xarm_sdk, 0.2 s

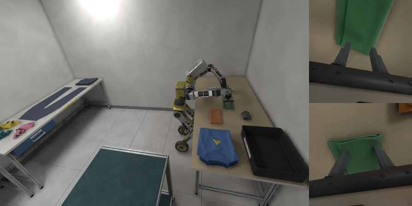R 501 -81 825, 8 0 -100, -100 1 -8, 62. L 492 119 867, 24 0 -97, -97 1 -24, 46. Base. Camera 148 -1687 1913, -29 79 -54, 96 26 -13
right.set_servo_cartesian([500.5, -81.5, 825.2, -175.5, 0.1, -90.3])
right.set_gripper_position(479)
left.set_servo_cartesian([492.1, 119.4, 866.9, -166.1, -0.1, -90.4])
left.set_gripper_position(358)
base.move(0.0, 0.0, 0.0)

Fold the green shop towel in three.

right.set_servo_cartesian([503.7, -81.8, 821.8, -179.7, 0.2, -90.3])
right.set_gripper_position(478)
left.set_servo_cartesian([493.7, 119.7, 877.1, -167.7, 0.0, -90.3])
base.move(-0.1, -0.1, 0.0)
